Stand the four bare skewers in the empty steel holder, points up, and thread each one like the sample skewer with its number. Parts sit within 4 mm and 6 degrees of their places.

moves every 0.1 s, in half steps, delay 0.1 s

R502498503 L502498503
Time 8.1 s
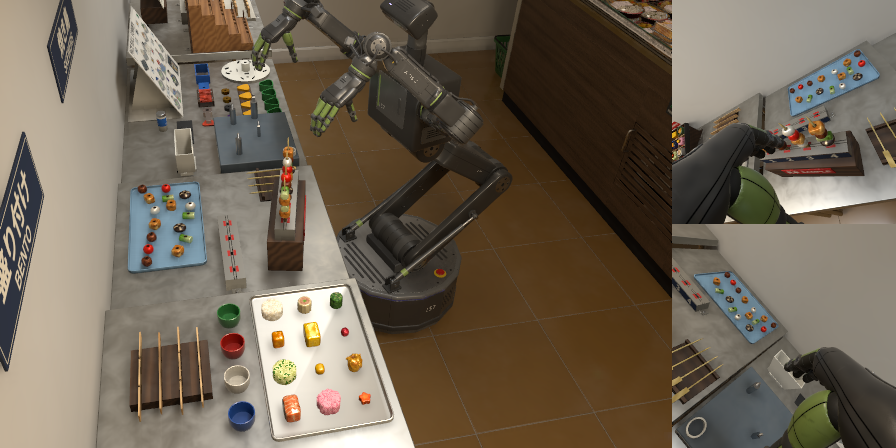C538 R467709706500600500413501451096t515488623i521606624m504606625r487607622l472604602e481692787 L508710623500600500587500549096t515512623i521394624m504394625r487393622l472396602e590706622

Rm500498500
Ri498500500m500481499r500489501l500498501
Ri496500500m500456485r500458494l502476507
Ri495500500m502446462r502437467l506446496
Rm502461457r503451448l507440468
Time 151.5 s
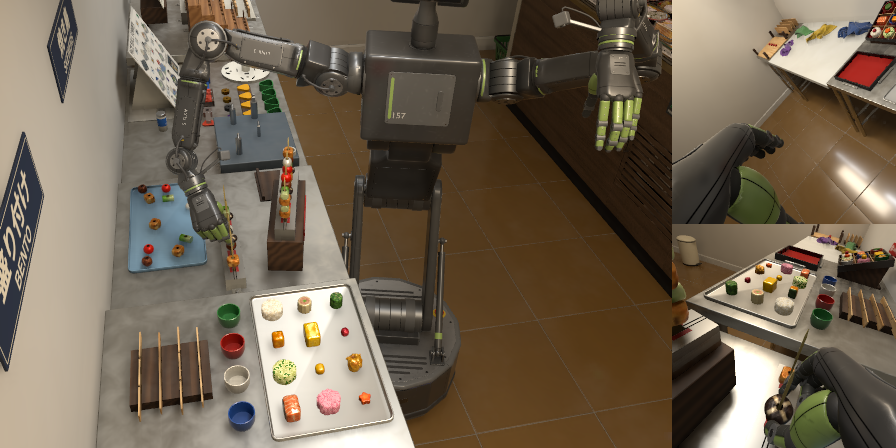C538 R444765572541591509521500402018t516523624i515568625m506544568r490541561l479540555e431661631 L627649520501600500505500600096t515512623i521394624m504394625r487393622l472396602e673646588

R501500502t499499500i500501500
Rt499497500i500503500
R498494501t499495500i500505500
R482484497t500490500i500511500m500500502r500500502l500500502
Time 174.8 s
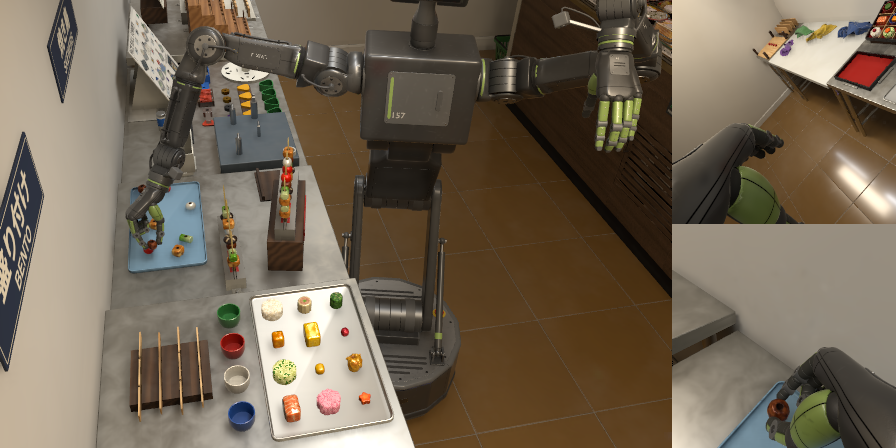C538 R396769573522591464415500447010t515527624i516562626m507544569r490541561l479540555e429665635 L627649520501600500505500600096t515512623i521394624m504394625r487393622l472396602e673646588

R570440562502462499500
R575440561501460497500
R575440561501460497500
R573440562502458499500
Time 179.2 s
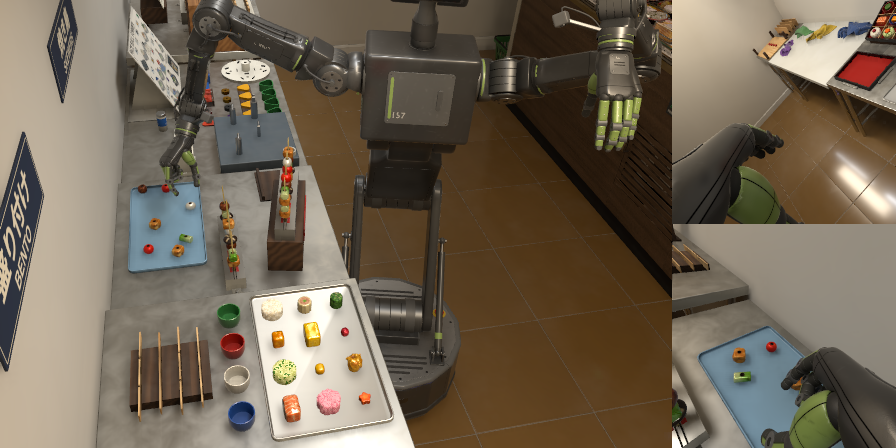C538 R407762621527590467421501438032t515515624i516579625m507544574r490540565l479539559e434650642 L627649520501600500505500600096t515512623i521394624m504394625r487393622l472396602e673646588

R437518554501558502500
R437518554500558500500
R437518554500558500500
R437518554501558502500
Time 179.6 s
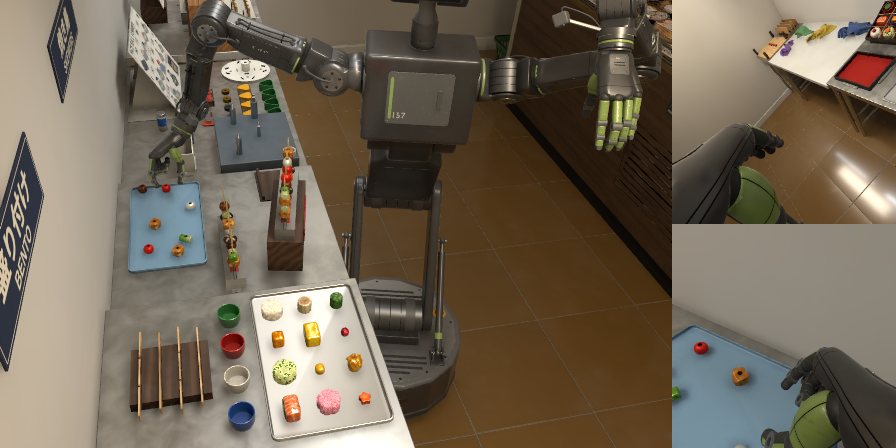C538 R392766632511590459403501476032t515515624i516579625m507544574r490540566l479539560e433654644 L627649520501600500505500600096t515512623i521394624m504394625r487393622l472396602e673646588

R437518554501558502500
R440518550501558502500
R449514542501550502500
R461510532500538500500
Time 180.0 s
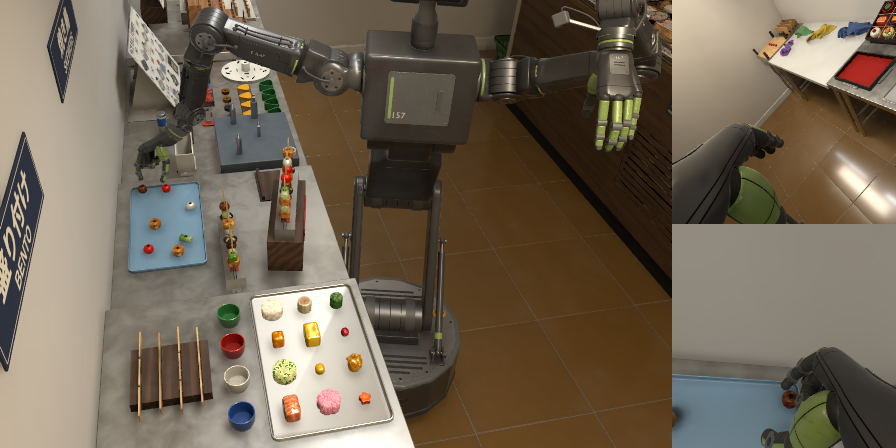C538 R378770644493591458402500518032t515515624i516579625m507544574r490540566l479539560e431659644 L627649520501600500505500600096t515512623i521394624m504394625r487393622l472396602e673646588

R479504518500520500500
hold
hold
hold
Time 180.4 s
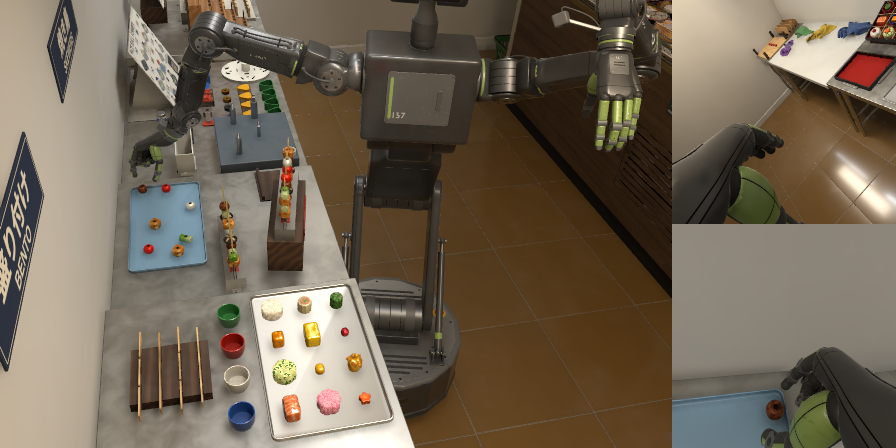C538 R374772647487591460405500531032t515515624i516579625m507544574r490540566l479539560e430662644 L627649520501600500505500600096t515512623i521394624m504394625r487393622l472396602e673646588

R496512500t500505500i500495500
R488526500
R487536499t500505500i500495500
R490534499t500504500i500495500
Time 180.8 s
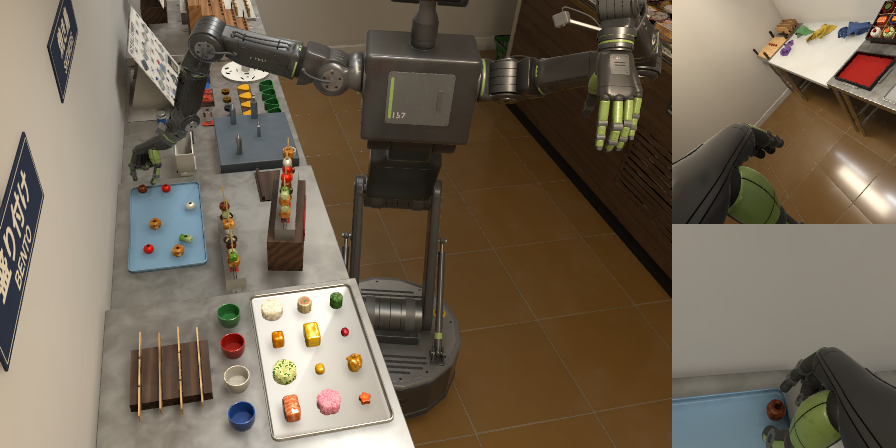C538 R372776647488591460405500530025t515519624i516574625m507544574r490540566l479539560e430665644 L627649520501600500505500600096t515512623i521394624m504394625r487393622l472396602e673646588

R497528499t500504500i500495500
R500520500t500504500i500495500
Rt499504500i499495500
Rt499504500i499495500
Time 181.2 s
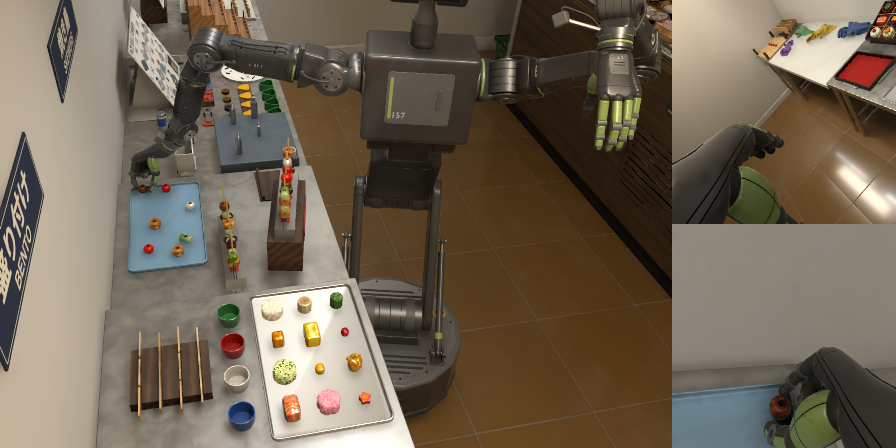C538 R371782647488591460405500530018t515523624i516568625m507544574r490540566l479539560e428672644 L627649520501600500505500600096t515512623i521394624m504394625r487393622l472396602e673646588

R503498501t500505500i500495500
R503498501t500505500i500494500
Rt500501500i500498500
R501496502t500504499i501495498m500500498r500500499l500500498
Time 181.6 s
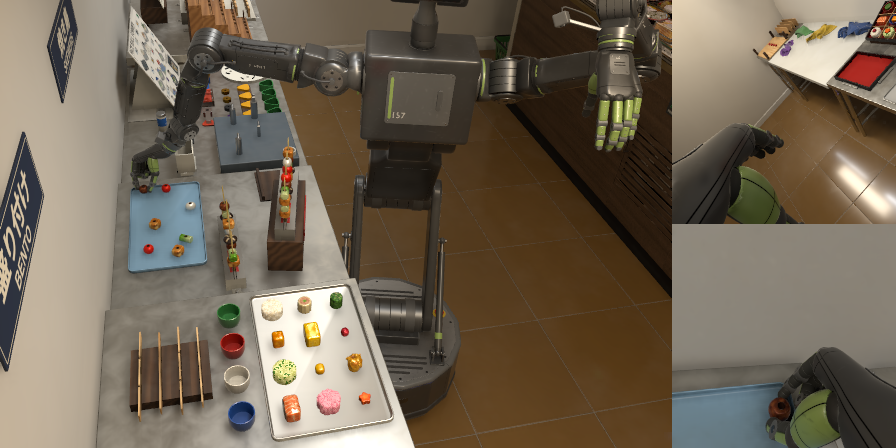C538 R371782647487591460405500530012t515527625i515564626m507544574r490540566l479539560e428672644 L627649520501600500505500600096t515512623i521394624m504394625r487393622l472396602e673646588

Rm500500497r500500497l501500497
R503494501t501507499i501494499m500500497
R503492501m500500497r500500497l501501498
R503488501m500500497r500501498l500501498
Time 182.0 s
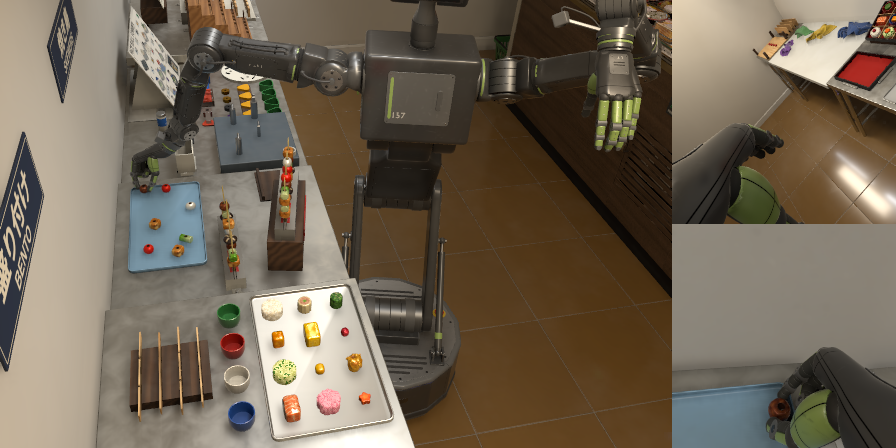C538 R371781647488591460405500530011t515528625i515563626m507544571r490540563l479539557e428672644 L627649520501600500505500600096t515512623i521394624m504394625r487393622l472396602e673646588

R504470500
R507450493500496500500
R523442476500480500500
R541446457500462500500
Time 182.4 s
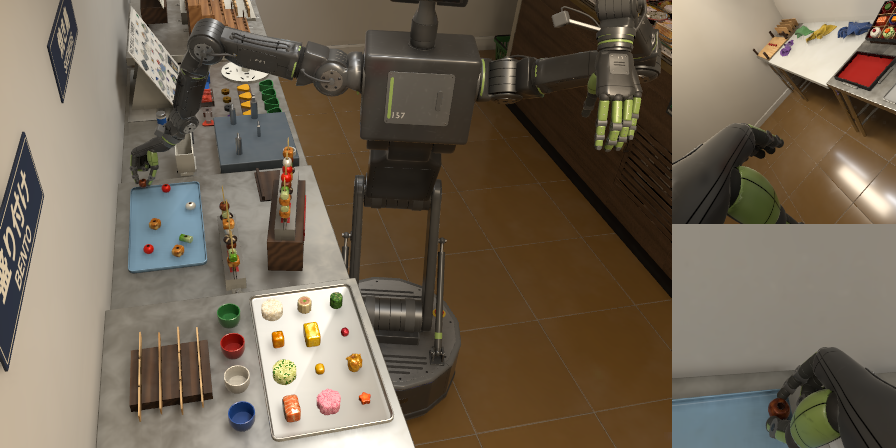C538 R372774646489591460404500528010t515528625i515563626m507544569r490541561l479540555e429666644 L627649520501600500505500600096t515512623i521394624m504394625r487393622l472396602e673646588

R553456442500452500500
R556464436500448500500
R560466433500446500500
R560466433499444498500
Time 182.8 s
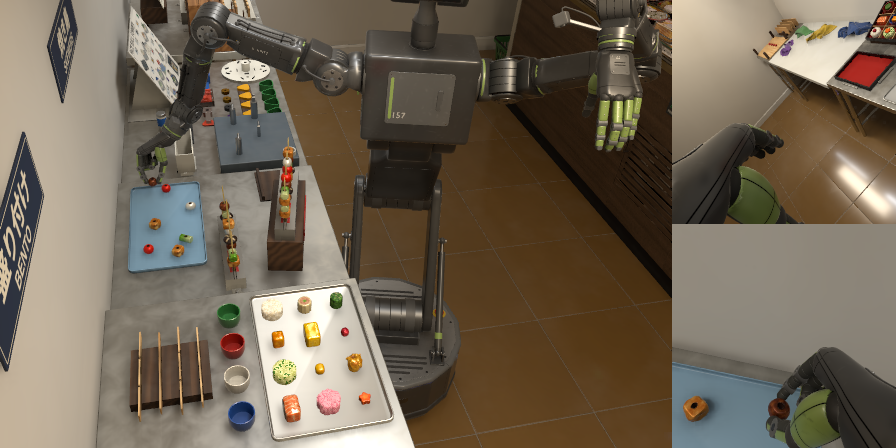C538 R385765631505591459401500488010t515528625i515563626m507544568r490541561l479540555e433654644 L627649520501600500505500600096t515512623i521394624m504394625r487393622l472396602e673646588

R560468433499444498500
R561468432500446500500
R561466432500446500500
R560466433499446498500
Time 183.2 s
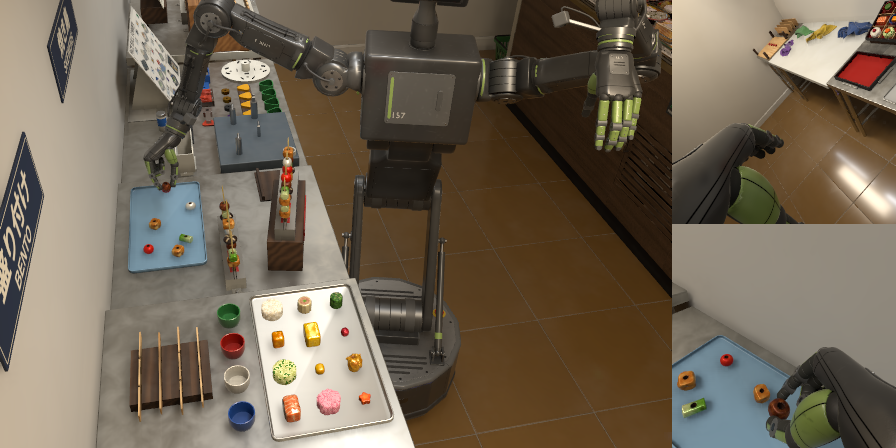C538 R397759619519591463411500455010t515528625i515563626m507544568r490541561l479540555e435649644 L627649520501600500505500600096t515512623i521394624m504394625r487393622l472396602e673646588

R560468433499444498500e510478479
R560468433500446500500e512478474
R561468432500446500500
R560466431499446498500
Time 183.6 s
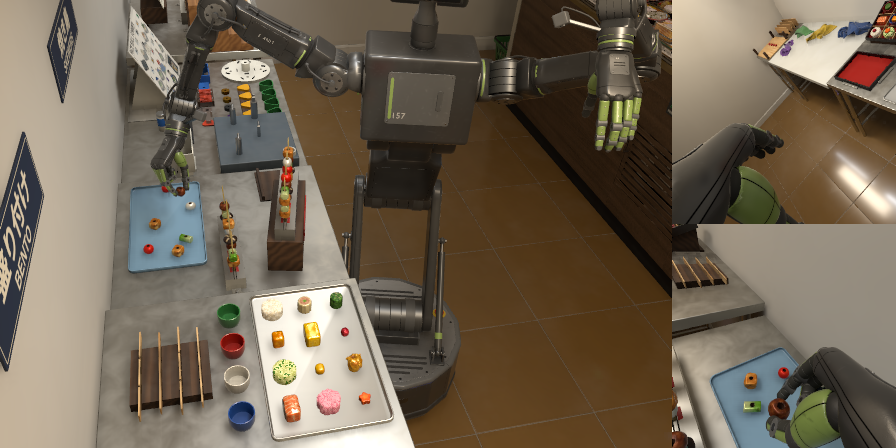C538 R410753604532591474436500423010t515528625i515563626m507544568r490541561l479540555e438643640 L627649520501600500505500600096t515512623i521394624m504394625r487393622l472396602e673646588

R560466431499446498500
R561466432500446500500
R561468432500446500500
R561468432500446500500
